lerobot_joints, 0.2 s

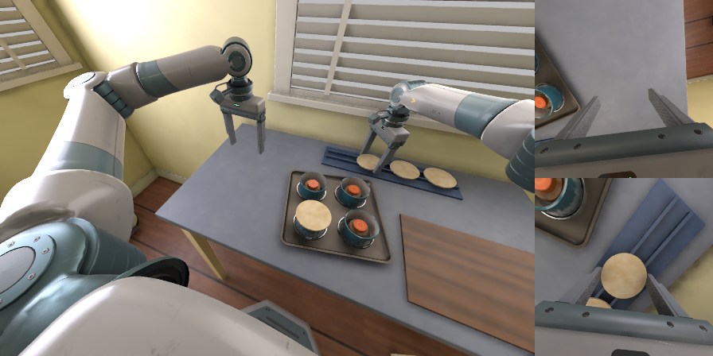R joints 97 8 -109 49 -73 81 -86, 783 -88 30, 0 0 -100, 83 56 0, 91. L joints 94 57 -80 113 97 -101 56, 544 329 127, 0 0 -100, 0 100 0, 103. Torso joints 638. Base. Camera 128 38 502, 61 31 -73, 45 -89 0
{"right_j1.pos": 96.9, "right_j2.pos": 8.5, "right_j3.pos": -108.8, "right_j4.pos": 49.3, "right_j5.pos": -73.1, "right_j6.pos": 81.1, "right_j7.pos": -85.7, "right_grip.pos": 71, "left_j1.pos": 94.3, "left_j2.pos": 57.4, "left_j3.pos": -80.3, "left_j4.pos": 112.5, "left_j5.pos": 97.1, "left_j6.pos": -101.0, "left_j7.pos": 56.0, "left_grip.pos": 80, "t1.pos": 637.8, "forward.pos": 0.0, "left.pos": 0.0, "turn_left.pos": 0.0}

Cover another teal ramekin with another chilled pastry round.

{"right_j1.pos": 98.2, "right_j2.pos": 8.8, "right_j3.pos": -108.4, "right_j4.pos": 50.0, "right_j5.pos": -72.7, "right_j6.pos": 82.2, "right_j7.pos": -85.3, "right_grip.pos": 70, "left_j1.pos": 94.3, "left_j2.pos": 57.5, "left_j3.pos": -80.3, "left_j4.pos": 112.6, "left_j5.pos": 97.1, "left_j6.pos": -101.0, "left_j7.pos": 56.0, "left_grip.pos": 80, "t1.pos": 637.9, "forward.pos": 0.0, "left.pos": 0.0, "turn_left.pos": 0.0}
